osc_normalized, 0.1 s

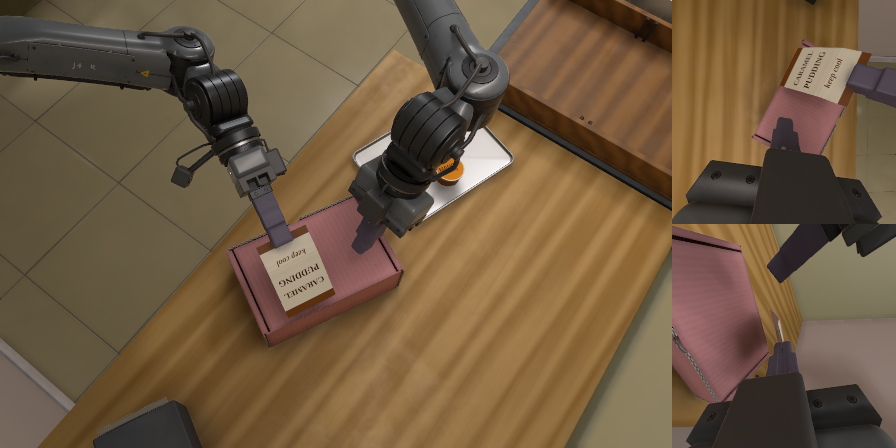R 407 -54 977, 91 -2 -42, 41 -2 91, 0. L 466 46 968, 11 -41 -91, -97 -26 0, 0. Base. Camera 708 -153 1721, -34 22 -91, 49 87 2

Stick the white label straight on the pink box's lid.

[-0.016, 0.058, -0.011, 0.000, 0.000, 0.000, 0.99, 0.000, 0.000, 0.000, 0.000, 0.000, 0.000, 1.00, 0.000, 0.000, 0.000]
